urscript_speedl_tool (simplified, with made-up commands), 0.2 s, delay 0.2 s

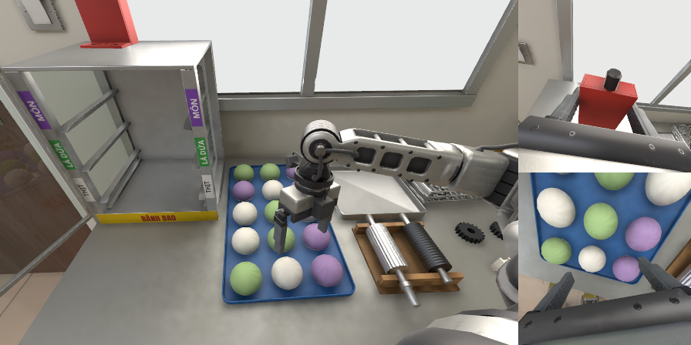R 90 402 302, -5 99 -16, 84 13 53, 110. L -256 -56 468, 10 34 94, 99 -1 -10, 72. Base. Head -30 38. Camera 503, 0 61 79, 100 0 0

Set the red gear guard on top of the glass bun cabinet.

right: speedl(in_tool([0.000, 0.000, 0.000, 0.00, 0.00, 0.00]), a=5)
right: rq_move(0)
left: speedl(in_tool([-0.044, -0.003, 0.033, 0.00, 0.00, 0.00]), a=5)
left: rq_move(112)
set_base([0.000, 0.000, 0.00])
set_head([0.00, 0.00])
